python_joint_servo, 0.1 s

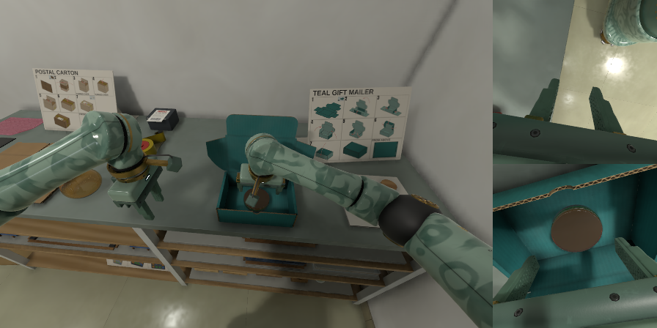R joints 68 10 -72 88 83 -115 -73, 518 -1 930, 30 2 -95, 0 100 2, 106. L joints 58 55 -49 126 132 -140 25, 384 259 1000, -1 0 -100, -100 0 1, 43. Torso joints 349. Base. Head 5 43. Camera 145 8 1390, 72 6 -69, 9 -100 0
right.servo_j([1.192, 0.169, -1.256, 1.539, 1.454, -2.005, -1.267])
right.gripper.move(0.106)
left.servo_j([1.021, 0.959, -0.854, 2.192, 2.303, -2.445, 0.434])
left.gripper.move(0.043)
torso.move(0.349)
base.move(0.000, 0.000, 0.000)
head.move(0.088, 0.757)

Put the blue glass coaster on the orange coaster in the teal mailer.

right.servo_j([1.262, 0.297, -1.246, 1.704, 1.643, -2.152, -1.059])
left.servo_j([1.022, 0.958, -0.855, 2.192, 2.303, -2.446, 0.435])
